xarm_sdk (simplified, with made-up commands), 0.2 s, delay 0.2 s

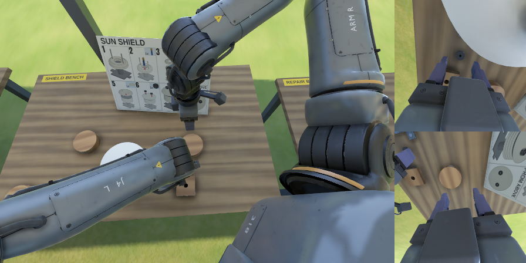R 363 -245 182, 0 0 -100, 62 -78 0, 60. L 338 -45 63, 19 15 -97, 62 -78 0, 60. Camera 193 -48 682, 22 -32 -92, -82 -58 0
right.set_servo_cartesian([362.8, -244.6, 181.6, -179.9, -0.1, 38.7])
right.set_gripper_position(541)
left.set_servo_cartesian([338.1, -44.8, 63.3, -179.8, -14.0, 38.3])
left.set_gripper_position(546)

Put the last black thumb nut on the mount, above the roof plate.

right.set_servo_cartesian([362.9, -244.3, 182.1, -179.9, -0.1, 38.7])
left.set_servo_cartesian([339.5, -43.8, 56.8, -180.0, -14.2, 38.6])
